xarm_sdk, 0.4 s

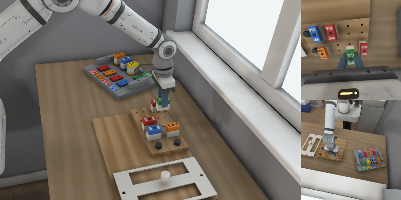R 714 46 100, 9 0 -100, 0 100 0, 23. Camera 309 -837 776, 31 76 -57, 94 -32 7
arm.set_servo_cartesian([713.9, 45.5, 100.4, -179.8, 5.2, -179.8])
arm.set_gripper_position(179)

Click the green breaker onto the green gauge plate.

arm.set_servo_cartesian([714.9, 102.6, 164.2, -179.8, 5.2, -176.4])
arm.set_gripper_position(1)
